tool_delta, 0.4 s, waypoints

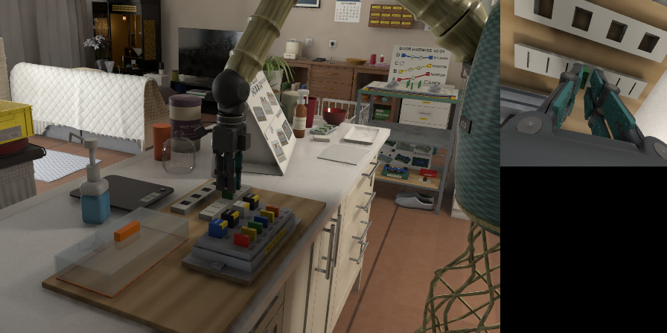R -36 404 1052, 0 100 0, 42 0 91, 14. Base. Camera 472, 1 32 95, 100 -4 0

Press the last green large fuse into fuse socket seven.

R501500517500500500500 B500500500
